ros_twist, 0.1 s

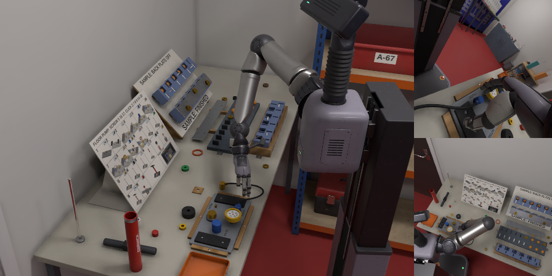R 272 -144 86, -3 0 -100, -8 100 0, 62, tips 12 2 104, 20 76 105, 5 76 105, -8 34 56. Base. Camera 348 1201 1126, 4 -85 -53, -100 -4 0

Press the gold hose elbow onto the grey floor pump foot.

twist: {linear: {x: 0.081, y: 0.037, z: 0.007}, angular: {x: 0.00, y: -0.02, z: -0.69}}
gripper: {position: 0.062}
thumb: {thumb_x: 0.000, thumb_y: 0.000, thumb_z: 0.000}
index: {index_x: 0.000, index_y: 0.000, index_z: 0.000}
middle: {middle_x: 0.000, middle_y: 0.000, middle_z: 0.000}
ring: {ring_x: 0.000, ring_y: 0.000, ring_z: 0.000}
cmd_vel: {linear: {x: 0.000, y: 0.000}, angular: {z: 0.00}}
